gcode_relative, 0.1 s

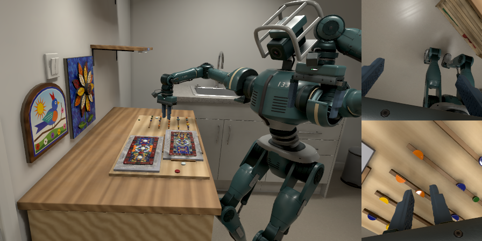R 327 -505 69, 0 1 -100, 33 -95 -1, 25. L 329 292 307, 0 0 -100, 0 -100 0, 110. Base. Camera 995 629 449, -54 -79 -29, -84 55 5

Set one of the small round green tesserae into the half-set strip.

T1 G91 G1 X-4.2 Y-21.2 Z-2.2 A0.3 B-0.1 C-7.3 S25.3
